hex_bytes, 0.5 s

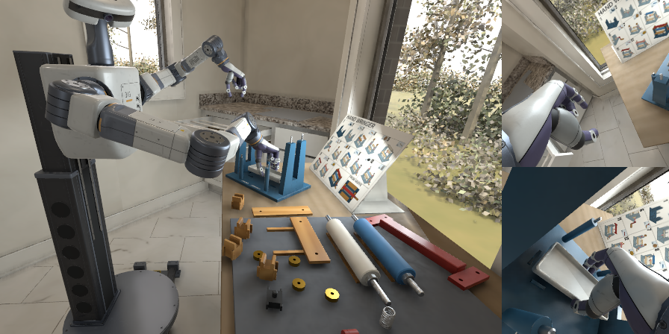R 84 376 973, 17 97 -18, 73 0 68, 53, tips 15 13 124, 24 81 125, 6 81 125, -10 43 56, -22 42 51. L -63 107 1241, 0 100 0, -96 0 -27, 25, tips 15 -19 124, 15 -75 125, 6 -43 74, -10 -41 66, -22 -39 60. Base. Camera 1258, 2 35 94, 100 -4 0

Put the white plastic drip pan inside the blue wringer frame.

8297E38998068277FE997800800800800800800800800800800800800800800800800800800800800800BC8800800800800800800800800800800800800800800800800800800
